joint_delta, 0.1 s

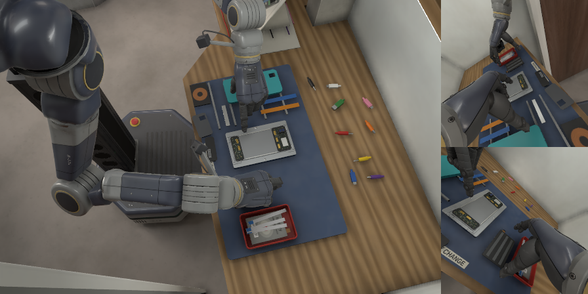R joints 107 31 -82 109 52 -78 -30, 394 -355 68, 0 1 -100, 95 31 1, 96, tips 15 -11 123, 23 104 125, 6 105 125, -10 40 66, -22 39 59. L joints 9 47 -71 86 63 -64 -14, 379 -139 83, -14 -8 -99, -19 98 -5, 72, tips 15 13 123, 15 -105 124, 6 -43 74, -10 -40 66, -22 -39 59. Torso joints 647. Base. Camera 342 -577 920, -2 37 -93, 100 -5 -4

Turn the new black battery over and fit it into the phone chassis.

R495352572526362439475500t500500500i500499500r500500500l501500500 L500499500500500501499500t500500500i500500500m500500500r500500500l500500500
